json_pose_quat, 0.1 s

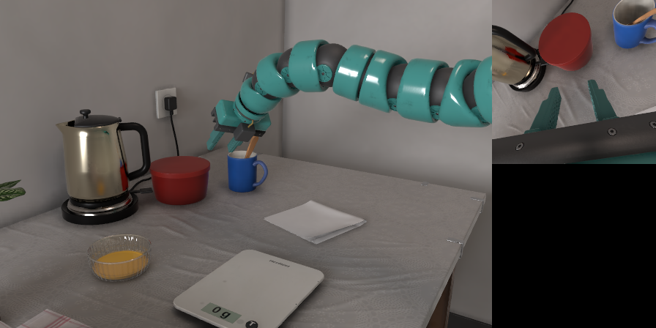R 566 -745 176, 35 -61 -71, -94 -26 -23, 40. Camera 703 226 434, -18 -94 -29, -98 19 0
{"arm": {"position": [0.566, -0.745, 0.176], "rotation": [0.134, 0.711, -0.592, 0.355], "gripper": 0.040}}

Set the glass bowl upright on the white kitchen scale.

{"arm": {"position": [0.602, -0.705, 0.166], "rotation": [0.121, 0.730, -0.573, 0.352]}}
